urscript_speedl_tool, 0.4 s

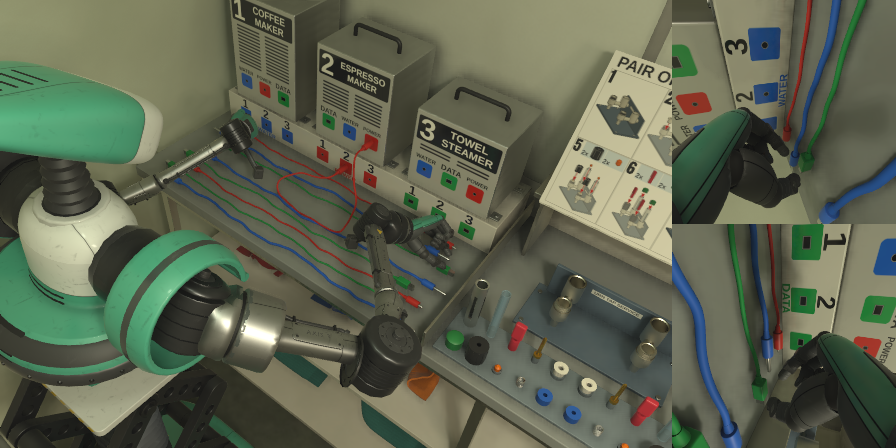R 270 948 853, 69 65 -31, 41 0 91, 13, tips 16 27 124, 15 67 126, 6 43 74, -10 40 66, -22 39 60. L -239 947 1249, -61 64 48, -63 -1 -78, 13, tips 15 -27 124, 15 -66 125, 6 -43 74, -10 -40 66, -22 -40 59. Base. Camera 983, 3 71 71, 100 -4 0

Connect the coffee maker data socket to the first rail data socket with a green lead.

speedl(in_tool([0.023, -0.007, 0.018, 0.03, -0.02, 0.03]), a=5) # right
rq_move(221) # right
set_thumb([0.000, 0.000, 0.000]) # right
set_index([0.000, 0.000, 0.000]) # right
set_middle([0.000, 0.000, 0.000]) # right
set_ring([0.000, 0.000, 0.000]) # right
set_little([0.000, 0.000, 0.000]) # right
speedl(in_tool([0.017, -0.004, 0.031, -0.02, 0.02, -0.04]), a=5) # left
rq_move(221) # left
set_thumb([0.000, 0.000, 0.000]) # left
set_index([0.000, 0.000, 0.000]) # left
set_middle([0.000, 0.000, 0.000]) # left
set_ring([0.000, 0.000, 0.000]) # left
set_little([0.000, 0.000, 0.000]) # left
set_base([0.000, 0.000, 0.000])
